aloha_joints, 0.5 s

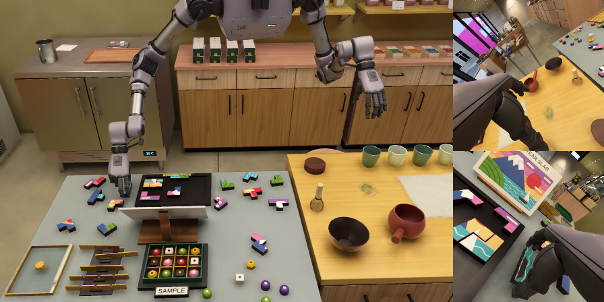R joints -20 43 78 51 -25 -5, 336 -584 23, 1 0 -100, 99 -12 1, 81, tips 14 -2 125, 25 94 125, 5 95 126, -11 40 66, -27 37 59. L joints -1 22 137 17 -97 16, 419 321 311, 0 0 -100, -100 0 0, 96, tips 15 12 123, 26 -105 124, 5 -106 125, -16 -106 122, -40 -102 103. Torso joints 607. Base. Camera 1491 -407 953, -81 16 -57, 20 98 -1
[-0.014, 0.376, 2.389, 0.291, -1.693, 0.273, 1.00, 0.015, 0.012, 0.123, 0.026, -0.105, 0.124, 0.005, -0.106, 0.125, -0.016, -0.106, 0.122, -0.040, -0.102, 0.103, -0.341, 0.759, 1.361, 0.886, -0.431, -0.089, 0.85, 0.014, -0.002, 0.125, 0.025, 0.094, 0.125, 0.005, 0.095, 0.126, -0.011, 0.040, 0.066, -0.027, 0.037, 0.059, 0.607, 0.000, 0.000, 0.000]

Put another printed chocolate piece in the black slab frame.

[-0.014, 0.377, 2.389, 0.292, -1.692, 0.274, 1.00, 0.015, 0.012, 0.123, 0.026, -0.105, 0.124, 0.005, -0.106, 0.125, -0.016, -0.106, 0.122, -0.040, -0.102, 0.103, -0.334, 0.752, 1.351, 0.889, -0.431, -0.103, 0.75, 0.015, 0.002, 0.125, 0.025, 0.088, 0.125, 0.005, 0.091, 0.126, -0.012, 0.041, 0.065, -0.027, 0.038, 0.058, 0.607, 0.000, 0.000, 0.000]
